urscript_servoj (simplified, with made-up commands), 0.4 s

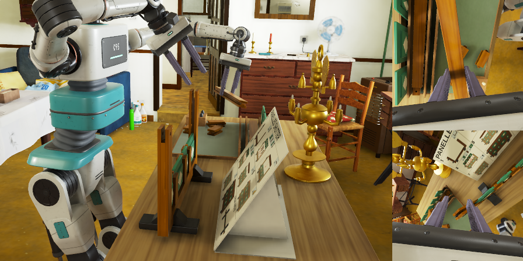R joints 128 50 -98 124 -80 67 130, 444 -100 346, 47 34 -82, -65 -49 -58, 48. L joints 114 60 -119 71 -67 95 -58, 463 441 183, -18 -14 -97, -90 -38 22, 35. Torso joints 387. Base. Camera 725 -1309 546, -21 93 -29, 97 23 3
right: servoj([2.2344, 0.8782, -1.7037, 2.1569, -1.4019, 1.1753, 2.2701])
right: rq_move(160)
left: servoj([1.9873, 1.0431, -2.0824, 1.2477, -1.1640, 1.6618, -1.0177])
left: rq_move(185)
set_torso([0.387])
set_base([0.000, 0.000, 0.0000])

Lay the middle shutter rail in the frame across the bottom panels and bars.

right: servoj([2.1602, 0.7340, -1.6731, 2.1996, -1.6062, 0.9090, 2.3873])
left: servoj([2.0260, 0.9534, -2.0385, 1.3329, -0.9906, 1.7226, -0.6932])
left: rq_move(255)
